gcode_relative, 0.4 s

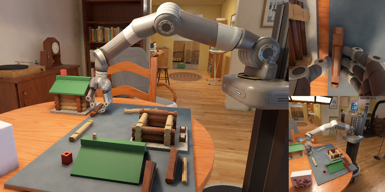R 751 -244 39, 12 -3 -99, -96 23 -12, 18, tips 0 -22 175, 30 19 178, 0 19 177, -30 19 178. Base. Camera 566 832 404, -6 -96 -27, -100 5 2

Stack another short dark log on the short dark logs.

G91 G1 X-3.4 Y0.7 Z5.7 A0.0 B0.0 C0.0 S2.5
M100 (index) 0.0 -1.8 -0.5
M100 (middle) 0.0 -2.4 -0.6
M100 (ring) 0.0 -2.6 -0.7
